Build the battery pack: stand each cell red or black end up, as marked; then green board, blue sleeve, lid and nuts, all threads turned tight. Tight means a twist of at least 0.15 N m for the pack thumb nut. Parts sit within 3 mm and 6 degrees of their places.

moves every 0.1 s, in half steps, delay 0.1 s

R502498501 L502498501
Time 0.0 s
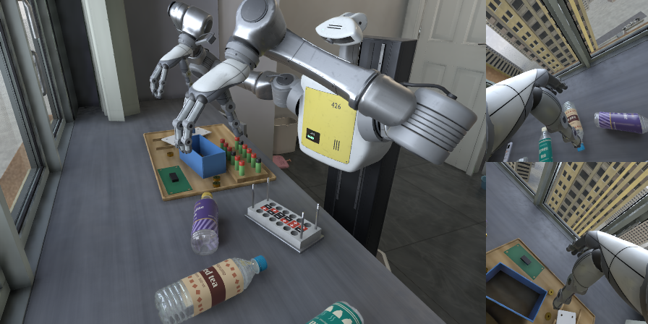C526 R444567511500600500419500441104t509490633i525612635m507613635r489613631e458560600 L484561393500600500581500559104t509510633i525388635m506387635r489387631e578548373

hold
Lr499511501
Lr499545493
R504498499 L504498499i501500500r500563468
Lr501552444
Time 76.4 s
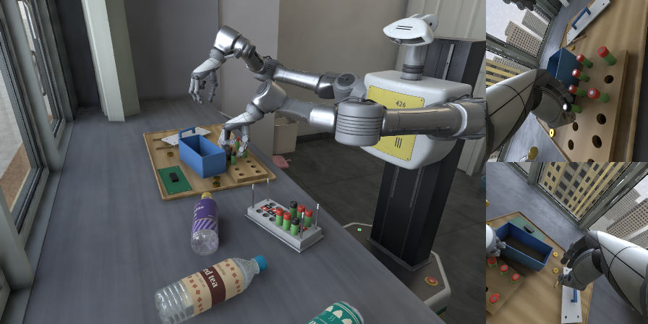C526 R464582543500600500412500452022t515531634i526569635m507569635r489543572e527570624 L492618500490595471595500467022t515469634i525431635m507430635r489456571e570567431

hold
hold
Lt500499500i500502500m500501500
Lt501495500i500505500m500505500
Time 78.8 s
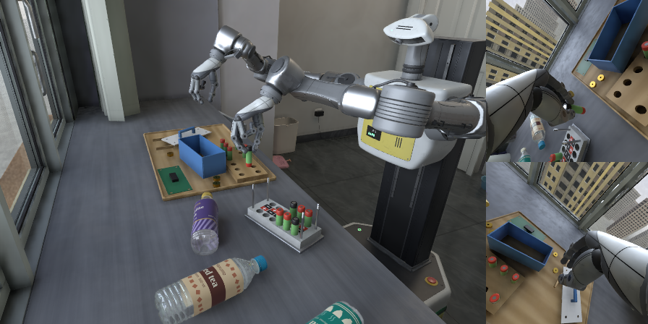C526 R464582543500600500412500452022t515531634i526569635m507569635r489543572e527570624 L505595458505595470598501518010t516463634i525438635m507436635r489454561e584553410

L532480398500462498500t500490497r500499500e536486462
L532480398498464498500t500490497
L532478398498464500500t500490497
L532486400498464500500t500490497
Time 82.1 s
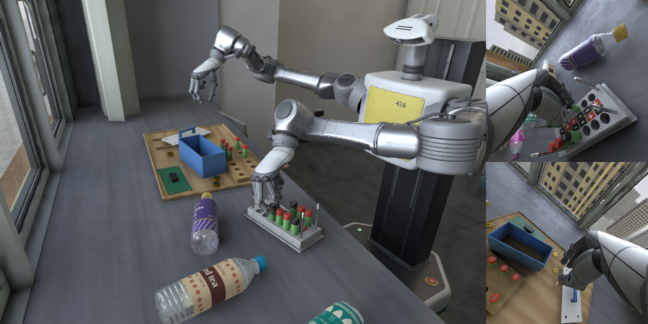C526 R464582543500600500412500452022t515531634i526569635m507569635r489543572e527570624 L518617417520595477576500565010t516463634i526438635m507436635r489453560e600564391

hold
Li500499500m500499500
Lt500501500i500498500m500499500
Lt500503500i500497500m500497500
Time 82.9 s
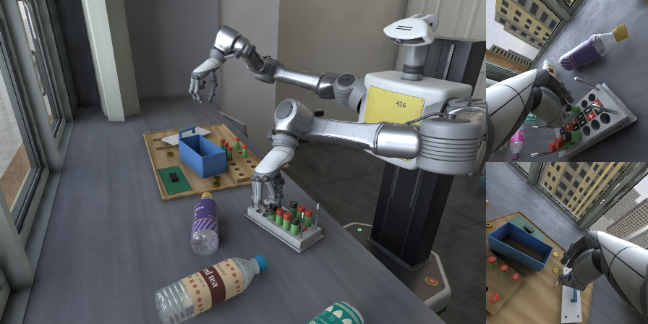C526 R464582543500600500412500452022t515531634i526569635m507569635r489543572e527570624 L518617417520595477576500565020t515468634i526433635m507431635r489453561e600564391

L502496498r500502507
L502492498r500501505
L502476500
L502456502
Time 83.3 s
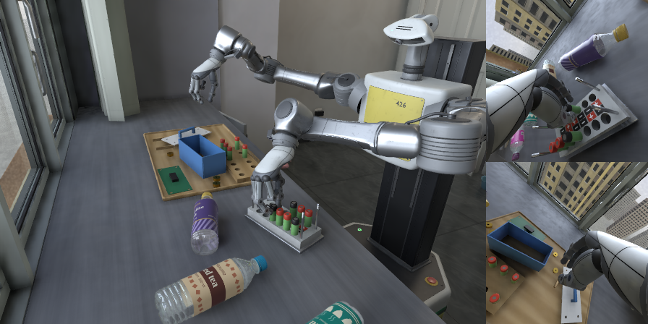C526 R464582543500600500412500452022t515531634i526569635m507569635r489543572e527570624 L518616416520595477576500565021t516468634i526431635m507431635r489456570e600563391

L502432509502502500500r500500501
L500420522e493458515
L493438554504506501500e478464526
L487468585507508504500e464484536
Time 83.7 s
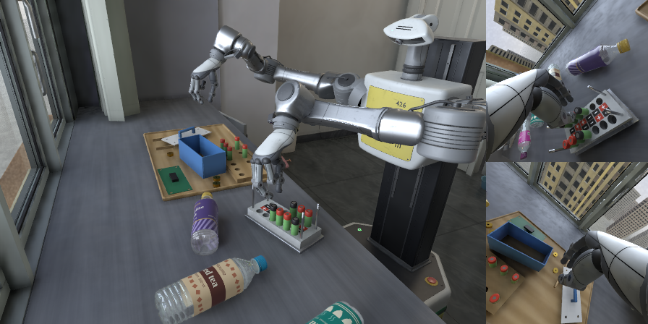C526 R464582543500600500412500452022t515531634i526569635m507569635r489543572e527570625 L518604419519596477576500565021t516468634i526431635m507431635r489456571e600557392

L487494599507510505500t500501500e460502537
L486506601507510505500e457508541
L486510601509510504500e457510542
L486510601509510504500e456512546
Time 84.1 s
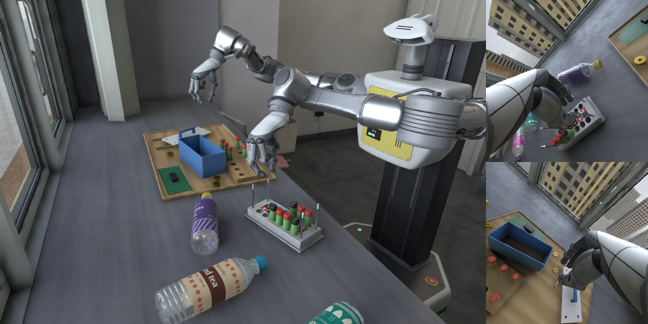C526 R464582543500600500412500452022t515531634i526569635m507569635r489543572e527570624 L514601441514597482581499559021t515469634i526431635m507431635r489456571e589555402

L486510601509510506500e458514547
L486510603509512506500e457516551
L486510601509512506500e459516553
L486510601509510506500e463512554
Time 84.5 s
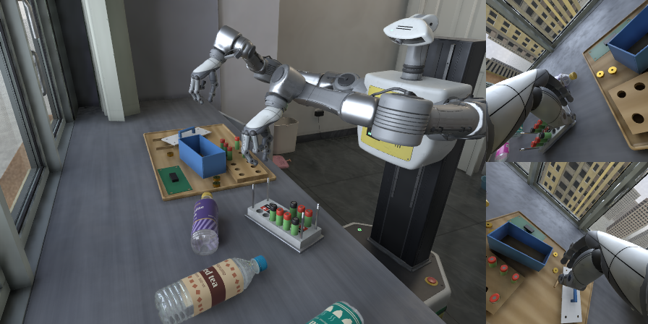C526 R464582543500600500412500452022t515531634i526569635m507569635r489543572e527570624 L510603461510598486585499553022t515469634i526431635m507431635r489456571e583557410

L486510601509510506500
L486510601509510506500
L486510601509510506500
L486510601509510506500
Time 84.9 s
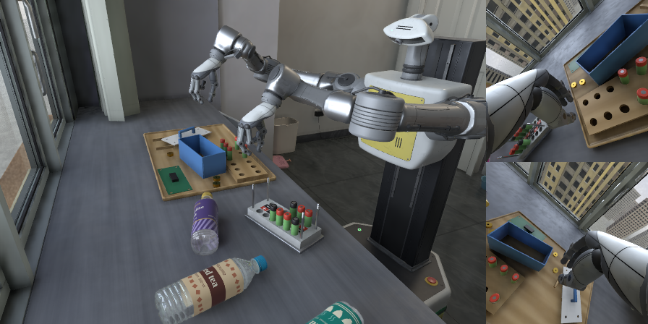C526 R464582543500600500412500452022t515531634i526569635m507569635r489543572e527570624 L507606483506599491589499546022t515469634i526431635m507431635r489456571e575560423

L486510601509512506500e473510566
L487512599509512506500
L488522583509508506500
L492534564507506504500
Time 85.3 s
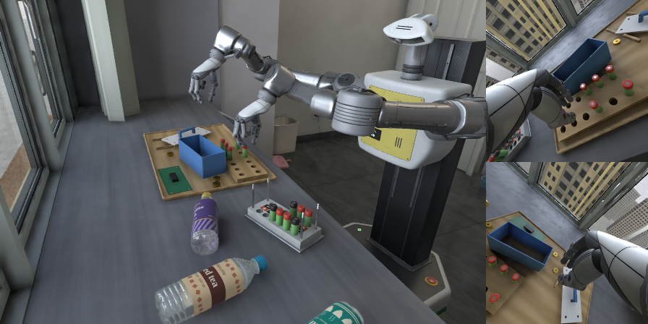C526 R464582543500600500412500452022t515531634i526569635m507569635r489543572e527570624 L503609505502600497592499539022t515469634i526431635m507431635r489456571e569562437

L497538534
L500532508502502502500
L502518498
hold
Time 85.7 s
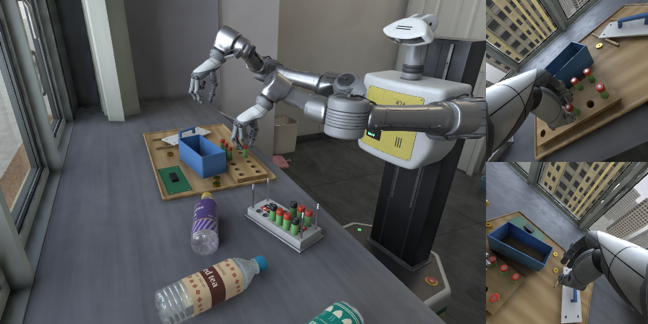C526 R464582543500600500412500452022t515531634i526569635m507569635r489543572e527570624 L501616514501600500593499536022t515469634i526431635m507431635r489456571e566567443

hold
L502498498
Lt500498500i500501500m500502500
Lt501495500i500504500m500505500
Lm500505500
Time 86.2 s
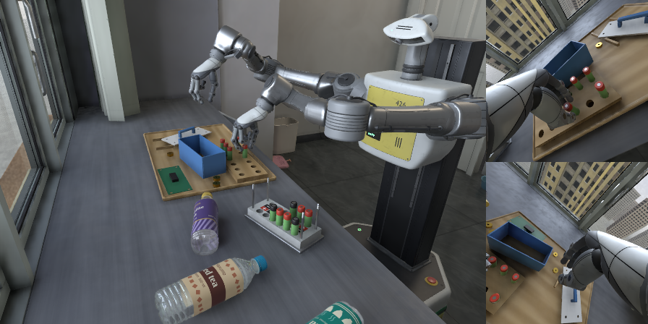C526 R464582543500600500412500452022t515531634i526569635m507569635r489543572e527570624 L501617514500600500593500536021t515468634i526431635m507431635r489456571e567568443

Lt501496500i500504500m500505500
Lt501496500i500504500
Lt500501500i500504500m499500499
Li499505500
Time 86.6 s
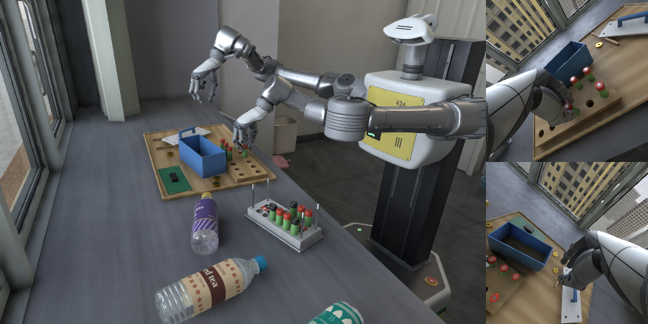C526 R464582543500600500412500452022t515531634i526569635m507569635r489543572e527570624 L501617514500600500593500536012t516464635i526436635m507436636r489456571e566568443

Lt501495499i499501500m500503499
Lt501489498i499501499m500506499r500500498
Lt501490498m500505499r500500497
L502496500t501492498i499503499r500500497
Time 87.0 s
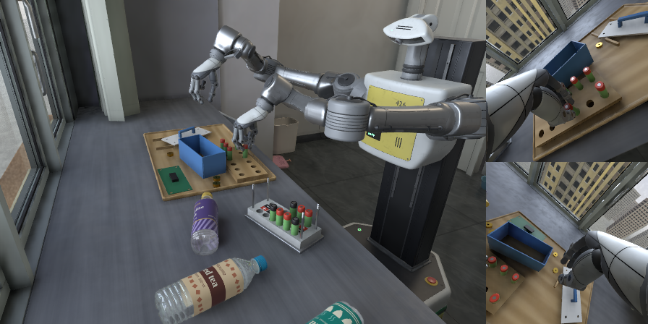C526 R464582543500600500412500452022t515531634i526569635m507569635r489543572e527570624 L501617514500600500593500536011t516464635i526437636m507436636r489456571e567568443

L502478500t501492498i499504499m500506498r500500497
L505456497t501492498r500500497
L508436481500498500500t501491497r500500497e506462491
L511426463500496500500t501491497m499506497r500499497e514454472
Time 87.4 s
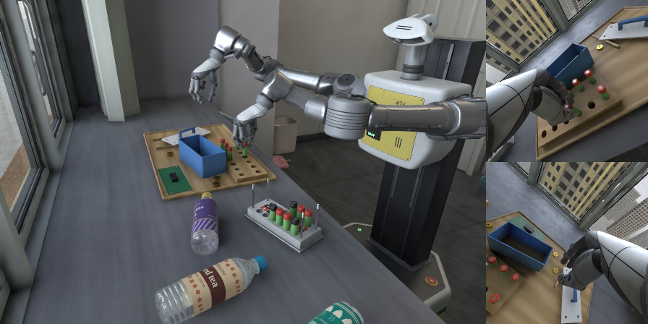C526 R464582543500600500412500452022t515531634i526569635m507569635r489543572e527570624 L501613514500600500593500536010t516463635i525437635m507436636r489456567e567566443

L519440434500492500500t501490497m499507497r500499497
L526460411500490500500t501489496i500504498r500499497
L528476398500488500500t501488496m500507497r500499497
L530480398500488500500t501488497
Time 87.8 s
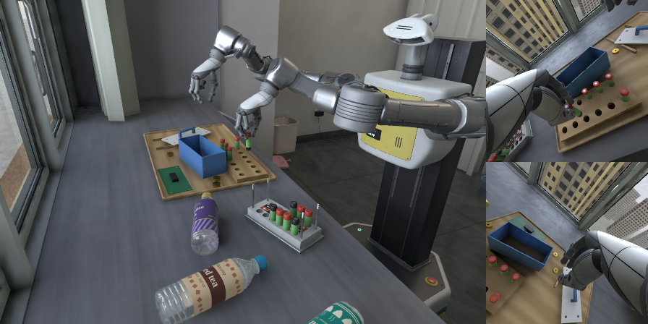C526 R464582543500600500412500452022t515531634i526569635m507569635r489543572e527570624 L505601501500600500591500541010t516463634i525437635m506437636r489455563e571559432

L530480398500488498500t500489497i499504499r500499498
L528480398498488498500t500489497r500499499e543490427
L528480398498488498500t500489497e546488430
L531478396500488500500t500489497
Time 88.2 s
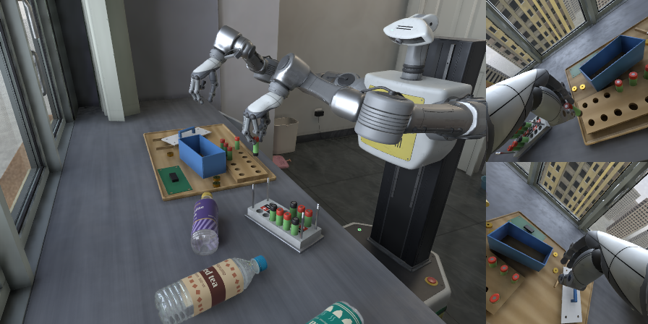C526 R464582543500600500412500452022t515531634i526569635m507569635r489543572e527570624 L510597480500600501588500548009t516463634i526438635m507437636r489454560e579558415

L531478396500488500500t500489497
L528480398498488500500t500489497
L528480400498488498500t500489497
L528480400500488498500t500489497e557492448
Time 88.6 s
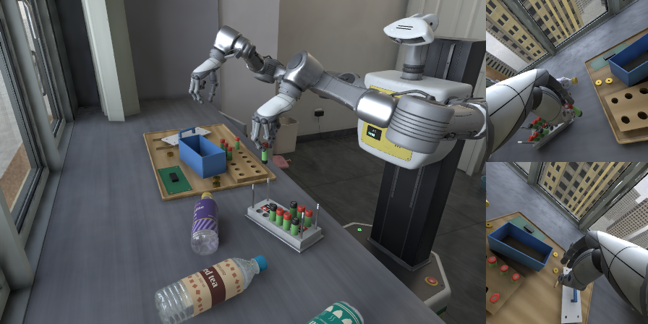C526 R464582543500600500412500452022t515531634i526569635m507569635r489543572e527570625 L516593457499600500583500556010t516463634i526438635m507437636r489454560e591557400

L528486398500488500500t500489496i499503499m499508496
L528496401498488500500t500489496
L524524421498490500500t500489497
L517552442500494500500t500489497
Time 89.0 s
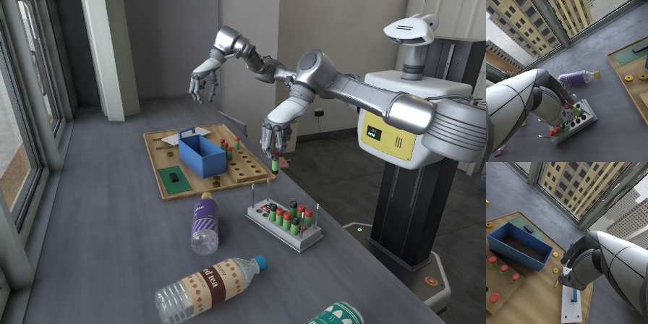C526 R464582543500600500412500452022t515531634i526569635m507569635r489543572e527570625 L522590436500600500578500563009t516463634i526438635m506437635r489454560e604556389

L510570469500496500500t500489497
L504574489t500489497
L502560498t500489497
L504542499t500489497e498520500
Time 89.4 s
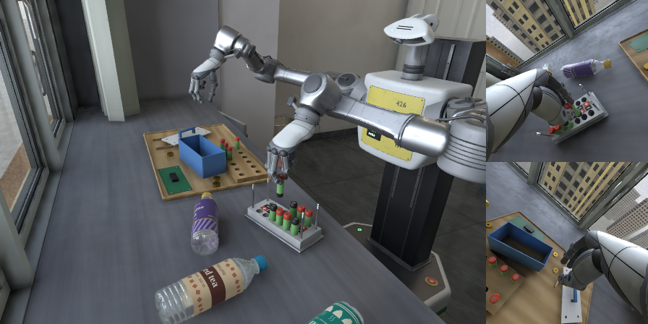C526 R464582543500600500412500452022t515531634i526569635m507569635r489543572e527570625 L524604428500600500576500565009t516463634i525438635m506437635r489454560e609565384

L504522501t500489497
Lt500489497
Lt500489497
Lt499489497
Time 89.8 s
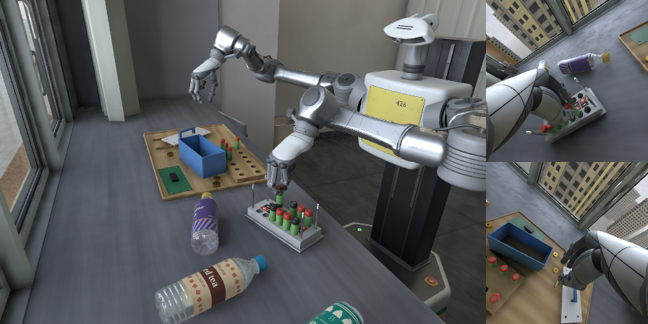C526 R464582543500600500412500452022t515531634i526569635m507569635r489543572e527570625 L524610428500600500576500565009t516463634i525438635m506437635r489454560e609568384

Lt499489497
L502498500498500500500t499489497
L502498500496500501500t499489497
L502502500t499489497
L502508500t499489496
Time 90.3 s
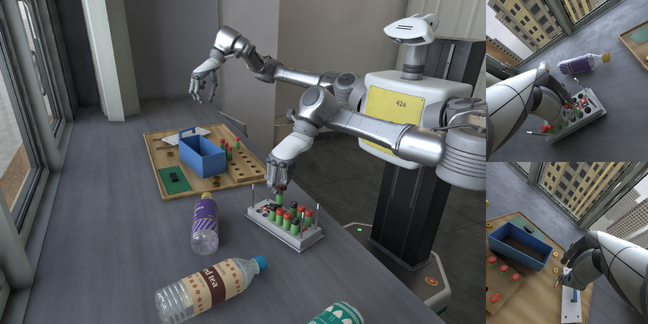C526 R464582543500600500412500452022t515531634i526569635m507569635r489543572e527570625 L524610428500600498576501565009t516463635i525438635m506437635r489454560e608567384

L502512500t499489496
L502514500t499489496
L502516498t499489497
L504518499t499489497
